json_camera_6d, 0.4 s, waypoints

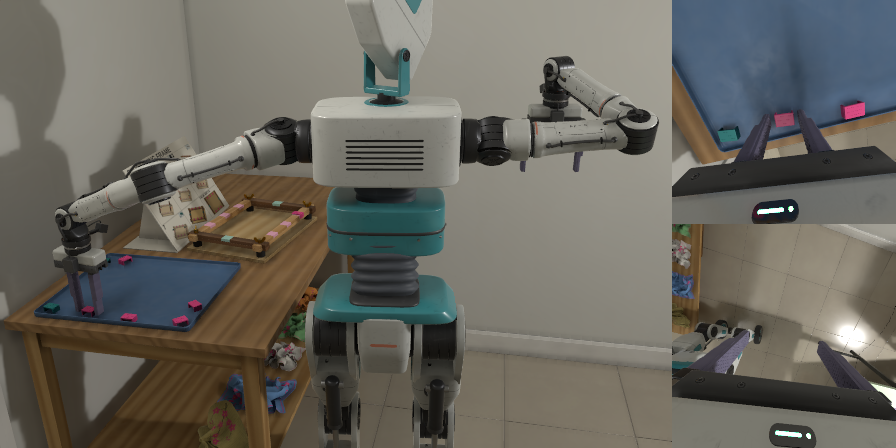R 572 -154 1795, 3 93 38, 99 1 -10, 128. L -644 218 1747, 3 92 38, 94 11 -33, 50. Base. Camera 1623, -3 -93 -38
{"right": {"position": [0.572, -0.154, 1.795], "rotation": [0.100, -0.376, 0.921, 0.995, 0.013, -0.103], "gripper": 0.128}, "left": {"position": [-0.644, 0.218, 1.747], "rotation": [0.342, -0.366, 0.865, 0.939, 0.108, -0.326], "gripper": 0.050}, "base": [0.000, 0.000, 0.000]}

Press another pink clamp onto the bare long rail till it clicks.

{"right": {"position": [0.572, -0.154, 1.795], "rotation": [0.100, -0.376, 0.921, 0.995, 0.013, -0.103], "gripper": 0.128}, "left": {"position": [-0.644, 0.217, 1.746], "rotation": [0.342, -0.366, 0.865, 0.939, 0.108, -0.326], "gripper": 0.000}, "base": [0.000, 0.000, 0.000]}
